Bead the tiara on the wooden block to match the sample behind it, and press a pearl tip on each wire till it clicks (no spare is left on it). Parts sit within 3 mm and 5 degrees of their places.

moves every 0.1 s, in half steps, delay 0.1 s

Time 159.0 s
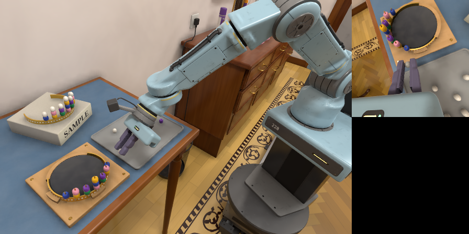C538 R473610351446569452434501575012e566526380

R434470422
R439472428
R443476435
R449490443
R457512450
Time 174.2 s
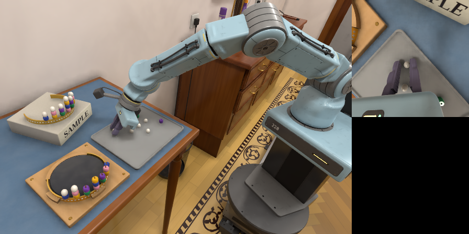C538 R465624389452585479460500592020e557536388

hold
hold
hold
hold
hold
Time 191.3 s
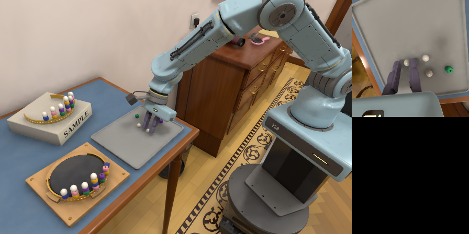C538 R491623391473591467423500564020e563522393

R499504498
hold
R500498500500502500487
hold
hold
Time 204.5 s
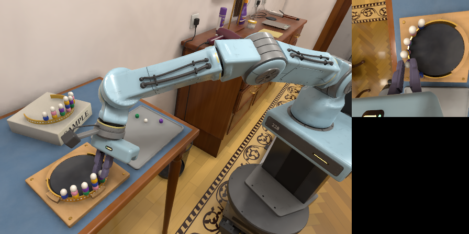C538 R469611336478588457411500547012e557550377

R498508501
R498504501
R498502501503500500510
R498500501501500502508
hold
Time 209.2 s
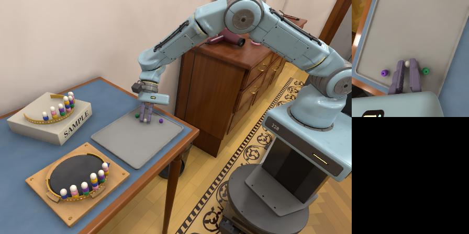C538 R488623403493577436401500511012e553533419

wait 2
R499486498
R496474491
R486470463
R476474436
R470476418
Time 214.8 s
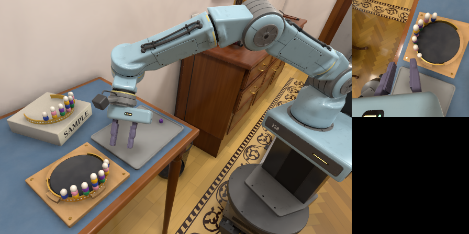C538 R480598352492577436401499512044e559528393

R575438530500498500528
R564448528
R552460521
R531482512
R513504505
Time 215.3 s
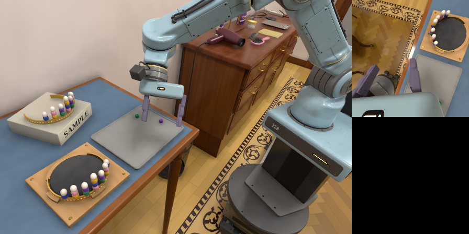C538 R496586358492577436401499511072e572509396

R504510502
hold
R500500500
hold
hold
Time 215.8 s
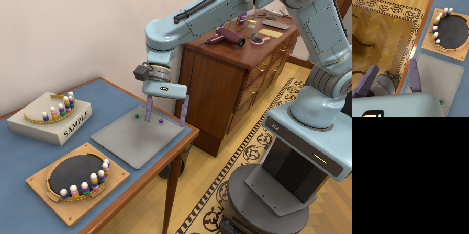C538 R496587358492577436401499511072e572509396

hold
hold
hold
hold
hold
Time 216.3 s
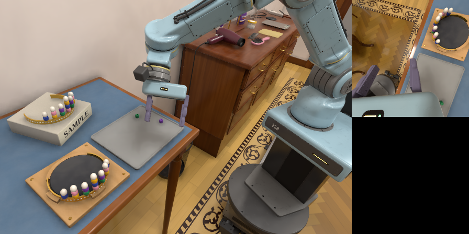C538 R496587358492577436401499511072e572509396

hold
hold
hold
hold
hold
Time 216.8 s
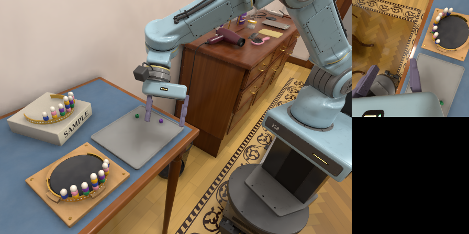C538 R496587358492577436401499511072e572509396

done
